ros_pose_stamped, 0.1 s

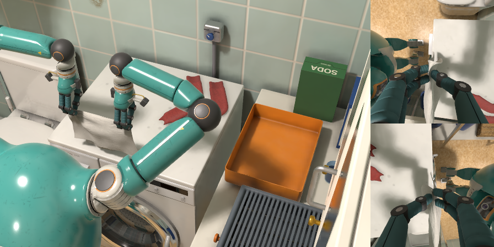R 359 -132 1043, -9 0 -100, -100 0 9, 0, tips 0 -7 144, 12 9 145, -12 11 145. L 359 73 1042, -9 0 -100, 100 -1 -9, 0, tips 0 5 145, 12 -11 145, -12 -11 145. Base. Camera -564 -744 2181, 63 28 -72, 37 -93 -3
right_pose: {position: {x: 0.3593, y: -0.1317, z: 1.0430}, orientation: {x: 0.706, y: -0.707, z: -0.031, w: 0.033}}
right_gripper: {position: 0.0000}
right_thumb: {thumb_x: 0.0000, thumb_y: -0.0070, thumb_z: 0.1437}
right_index: {index_x: 0.0115, index_y: 0.0085, index_z: 0.1449}
right_middle: {middle_x: -0.0115, middle_y: 0.0109, middle_z: 0.1445}
left_pose: {position: {x: 0.3586, y: 0.0727, z: 1.0421}, orientation: {x: -0.710, y: -0.702, z: 0.031, w: 0.032}}
left_gripper: {position: 0.0000}
left_thumb: {thumb_x: 0.0000, thumb_y: 0.0047, thumb_z: 0.1447}
left_index: {index_x: 0.0115, index_y: -0.0109, index_z: 0.1448}
left_middle: {middle_x: -0.0115, middle_y: -0.0110, middle_z: 0.1452}
base: {forward: 0.0000, left: 0.0000, turn_left: 0.000}

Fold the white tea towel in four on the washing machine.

right_pose: {position: {x: 0.3170, y: -0.1458, z: 1.0421}, orientation: {x: 0.705, y: -0.706, z: -0.051, w: 0.052}}
right_thumb: {thumb_x: 0.0000, thumb_y: 0.0190, thumb_z: 0.1275}
right_index: {index_x: 0.0115, index_y: -0.0110, index_z: 0.1349}
right_middle: {middle_x: -0.0115, middle_y: -0.0079, middle_z: 0.1352}
left_pose: {position: {x: 0.3158, y: 0.0604, z: 1.0401}, orientation: {x: -0.709, y: -0.701, z: 0.051, w: 0.052}}
left_thumb: {thumb_x: 0.0000, thumb_y: -0.0238, thumb_z: 0.1258}
left_index: {index_x: 0.0115, index_y: 0.0092, index_z: 0.1354}
left_middle: {middle_x: -0.0115, middle_y: 0.0105, middle_z: 0.1348}
base: {forward: 0.0000, left: 0.0001, turn_left: 0.000}
